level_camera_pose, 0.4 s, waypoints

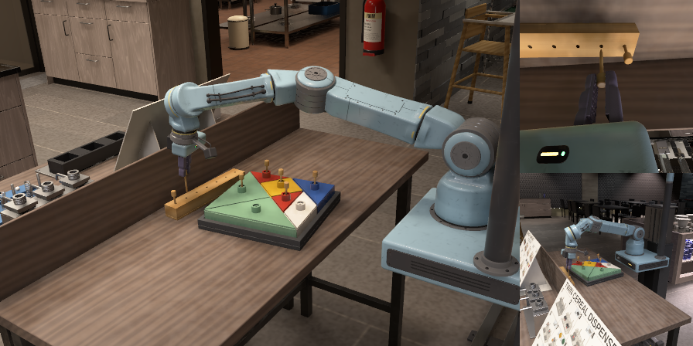R -227 611 1394, -13 99 6, -43 0 -90, 11. Base. Camera 1530, -2 41 91, 100 4 0
R443653598487599506457500410011 B500500500

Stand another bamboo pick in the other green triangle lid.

R458645589487599506457500410000
